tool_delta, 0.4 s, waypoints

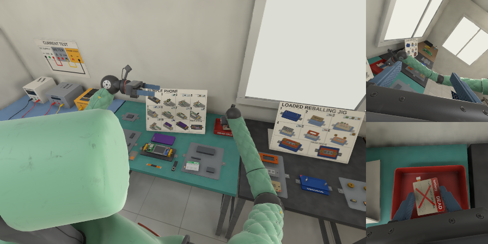R 269 863 916, 3 85 52, 100 0 -5, 57. L -149 451 723, 99 12 -11, -6 -33 -94, 110. Base. Camera 916, -3 67 74, 100 4 0

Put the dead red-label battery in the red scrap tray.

R485500523500500500490 L500500500 B500500500
